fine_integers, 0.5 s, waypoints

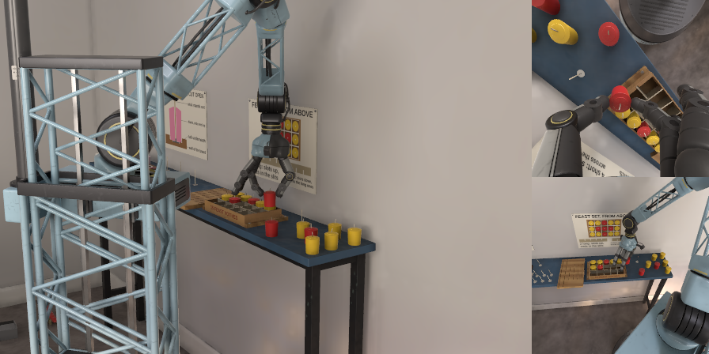R 513 -245 110, -1 2 -100, -8 100 2, 34, tips 0 -30 175, 30 101 174, 0 27 178, -30 101 174. Camera -1497 -778 609, 94 26 -22, 26 -97 0
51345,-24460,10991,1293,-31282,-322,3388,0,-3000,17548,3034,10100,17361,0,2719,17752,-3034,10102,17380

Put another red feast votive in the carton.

58342,-14635,10707,1292,-31281,-324,1933,0,-2237,17350,3034,9512,17607,0,1645,17442,-3034,9405,17596
